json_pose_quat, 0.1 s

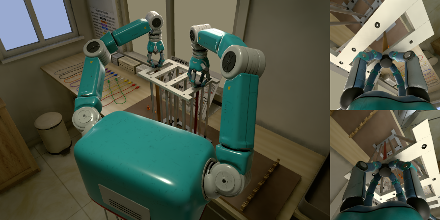R 421 -17 425, 0 0 -100, 12 99 0, 27, tips 0 -20 123, 20 0 123, 0 20 123, -20 0 122. L 504 241 424, -1 1 -100, -97 24 1, 27, tips 0 21 122, 18 0 121, 0 -20 122, -23 0 122. Base. Camera -402 -321 946, 69 40 -61, 48 -88 -3
{"right": {"position": [0.421, -0.017, 0.425], "rotation": [0.001, -0.062, -0.998, 0.002], "gripper": 0.027, "thumb": [0.000, -0.020, 0.123], "index": [0.020, 0.000, 0.123], "middle": [0.000, 0.020, 0.123], "ring": [-0.020, 0.000, 0.122]}, "left": {"position": [0.504, 0.241, 0.424], "rotation": [0.001, -0.618, 0.786, 0.007], "gripper": 0.027, "thumb": [0.000, 0.021, 0.122], "index": [0.018, 0.000, 0.121], "middle": [0.000, -0.020, 0.122], "ring": [-0.023, 0.000, 0.122]}, "base": [0.000, 0.000, 0.000]}

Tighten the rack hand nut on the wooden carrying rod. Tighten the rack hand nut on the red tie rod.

{"right": {"position": [0.420, -0.017, 0.425], "gripper": 0.036, "thumb": [0.000, -0.025, 0.123], "index": [0.025, 0.000, 0.123], "middle": [0.000, 0.026, 0.123], "ring": [-0.024, 0.000, 0.122]}, "left": {"position": [0.505, 0.241, 0.424], "gripper": 0.031, "thumb": [0.000, 0.022, 0.122], "index": [0.019, 0.000, 0.121], "middle": [0.000, -0.022, 0.122], "ring": [-0.024, 0.000, 0.122]}}
